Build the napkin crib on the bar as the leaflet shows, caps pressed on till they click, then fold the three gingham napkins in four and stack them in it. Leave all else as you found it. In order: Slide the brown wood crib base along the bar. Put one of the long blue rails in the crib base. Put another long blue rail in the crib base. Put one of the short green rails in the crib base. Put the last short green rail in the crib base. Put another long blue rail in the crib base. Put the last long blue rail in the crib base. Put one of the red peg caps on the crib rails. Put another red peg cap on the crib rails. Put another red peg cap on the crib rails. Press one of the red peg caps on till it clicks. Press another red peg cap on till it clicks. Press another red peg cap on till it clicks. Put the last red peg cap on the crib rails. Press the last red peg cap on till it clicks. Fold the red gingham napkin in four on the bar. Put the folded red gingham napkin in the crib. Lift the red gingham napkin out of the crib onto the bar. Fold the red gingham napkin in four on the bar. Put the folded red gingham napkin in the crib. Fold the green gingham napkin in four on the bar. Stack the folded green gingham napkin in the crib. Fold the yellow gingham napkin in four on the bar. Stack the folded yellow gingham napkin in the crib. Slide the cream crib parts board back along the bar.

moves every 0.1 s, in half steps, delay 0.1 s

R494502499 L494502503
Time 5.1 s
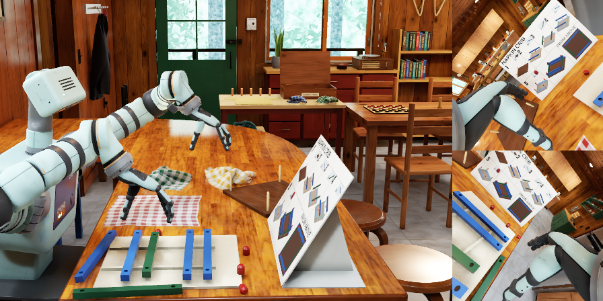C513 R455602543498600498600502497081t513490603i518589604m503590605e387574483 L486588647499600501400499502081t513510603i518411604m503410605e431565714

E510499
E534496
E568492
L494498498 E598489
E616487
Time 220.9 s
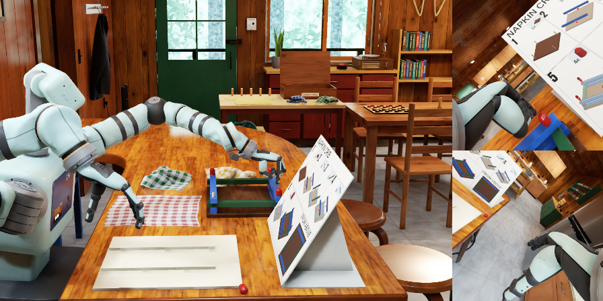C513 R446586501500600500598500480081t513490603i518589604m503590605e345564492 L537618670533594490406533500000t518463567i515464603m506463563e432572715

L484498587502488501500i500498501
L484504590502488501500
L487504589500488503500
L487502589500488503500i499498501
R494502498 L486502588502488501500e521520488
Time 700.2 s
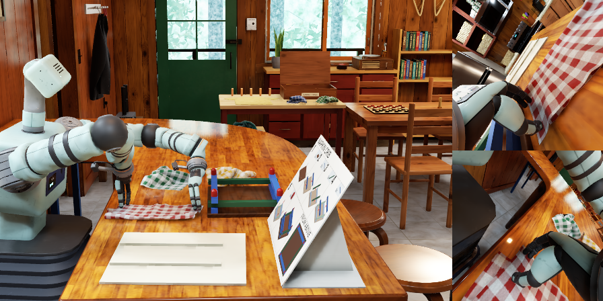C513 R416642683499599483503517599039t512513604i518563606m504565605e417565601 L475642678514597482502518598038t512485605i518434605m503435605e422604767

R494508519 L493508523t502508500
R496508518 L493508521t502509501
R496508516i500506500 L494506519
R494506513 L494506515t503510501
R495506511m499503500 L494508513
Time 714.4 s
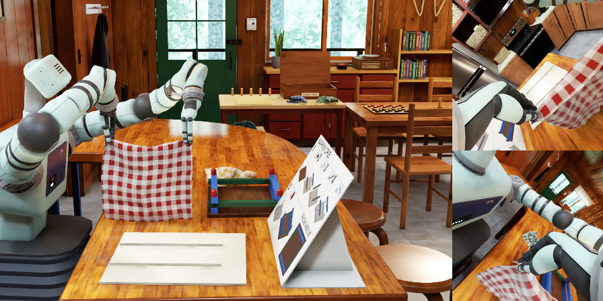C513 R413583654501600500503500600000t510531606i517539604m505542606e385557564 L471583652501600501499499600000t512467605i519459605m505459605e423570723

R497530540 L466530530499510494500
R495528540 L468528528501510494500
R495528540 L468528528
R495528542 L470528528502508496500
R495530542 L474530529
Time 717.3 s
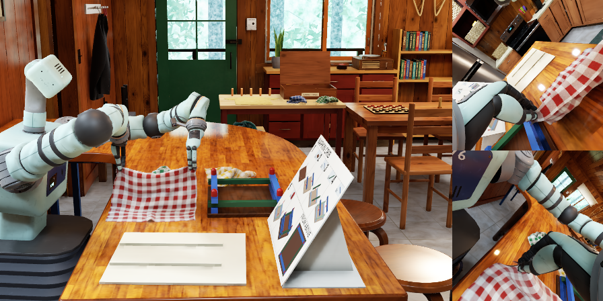C513 R414612684500600500502500600000t510531606i517539604m505542606e409560589 L471612684501600499499501600000t512467605i519459605m505459605e424593761

Le510494467
L487500494e507472473
Le505460474
L484500496500504498500e503458474
Le504458468
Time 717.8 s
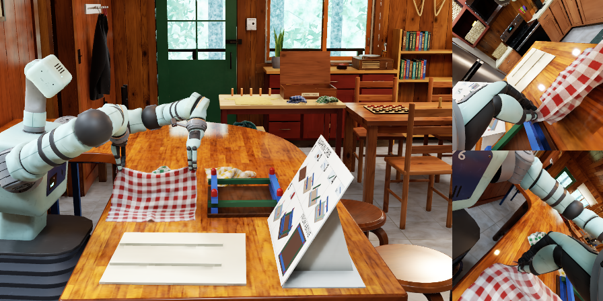C513 R414612684500600500502500600000t510531606i517539604m505542606e409559589 L471612683501600499499501600000t512467605i519459605m505459605e423586763

L484502496502504500500e505466464
Le513486457
hold
hold
hold
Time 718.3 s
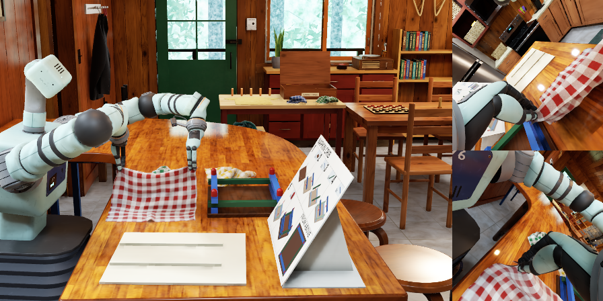C513 R414612684500600500502500600000t510531606i517539604m505542606e409560589 L471612684501600499499501600000t512467605i519459605m505459605e420575763

hold
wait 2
R495506509 L484510502
R496516518e524528517 L485518510
R495524528 L488526519
R494528533 L487530525
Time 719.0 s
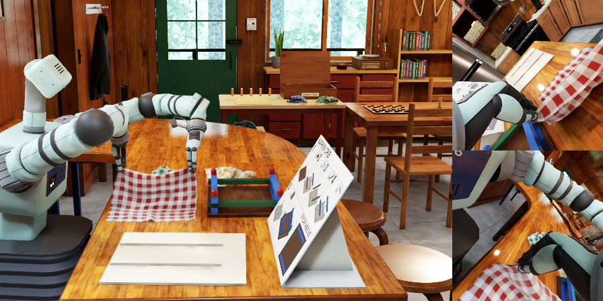C513 R414614686500600500502500600000t510531606i517539604m505542606e410559591 L471613685501600499499501600000t512467605i519459605m505459605e420576765

R494532535 L487532527
R494532533 L487534527
R494532531 L487534525
R494530531 L487532525
R492530533 L487532523
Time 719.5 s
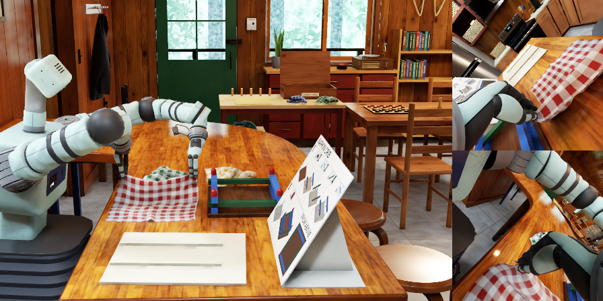C513 R414622695500600500502500600000t510531606i517539604m505542606e415561600 L472621693501600499499501600000t512467605i519459605m505459605e418581771

R492532533 L487532525502502500500
R492532531 L487532525
R494532531 L489532525
R494532531500500500500 L489532523
R492532531 L489532523
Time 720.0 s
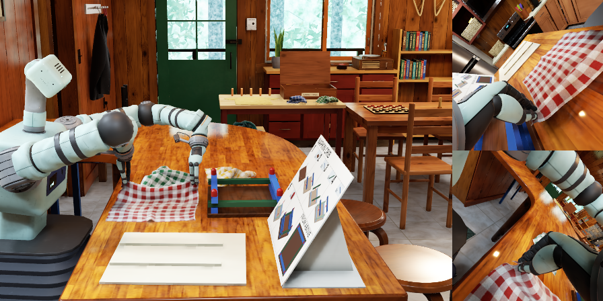C513 R414630703500600500502500600000t510531606i517539604m505542606e419565611 L472630702501600499499501600000t512467605i519459605m505459605e416586777

R492532529 L489530525
R492530529 L489528525e519528478
R493528525 L489526521
R493524521 L490522515
R494516515 L489516509
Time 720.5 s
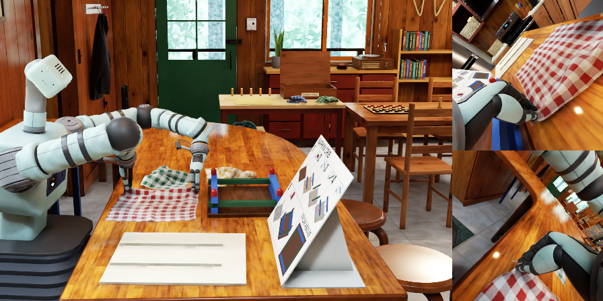C513 R414638712500600500502500600000t510531606i517539604m505542606e422571620 L472638710501600499499501600000t512467605i519459605m505459605e413590782

R493512509 L487510504
L488506498
hold
hold
hold
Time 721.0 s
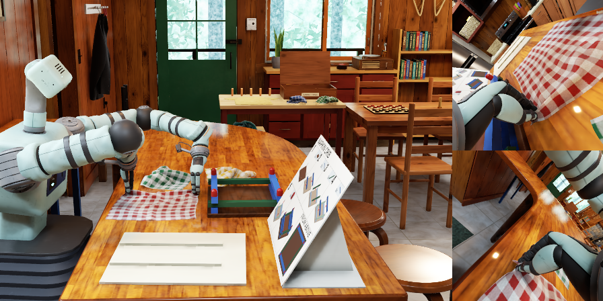C513 R414640714500600500502500600000t510531606i517539604m505542606e422572623 L472641712501600500499500600000t512467605i519459605m505459605e412591783

hold
R492502501t506529486i498487493m499492495 L489500495t504474487i497516492m499507496
R492502503t504510495i500503500m499505499 L488500497t502492496i499498500m499493500
R492504503t503487499i500522502m499522501 L490500501t501515500i500481501m499482501
R491504505t503478500i501526502m500525501 L490500503t501523500i500476500m500474501
R493502507t503475500i499523500m501519500 L490500501t501525500i499480499m501479500
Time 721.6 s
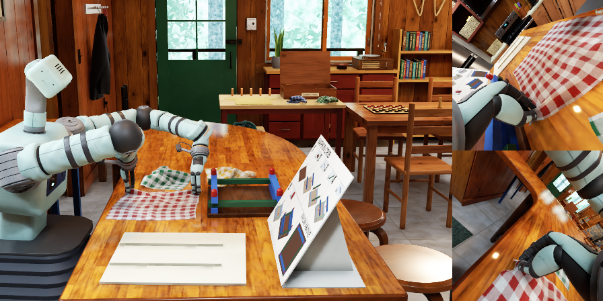C513 R414641715500600500502500600010t512529604i518549606m503554606e422573624 L472641713501600500499500600009t513471604i518449606m503449606e412591783

R493502507t501486500i500514499m501509499 L488502500t500514499i499487499
R493502505t500496499i500506499 L488502500t500504499
R493502505i500502500m500501500 L490500501i500498500m500499500
R491502505 L490500501
R491502505 L488500500
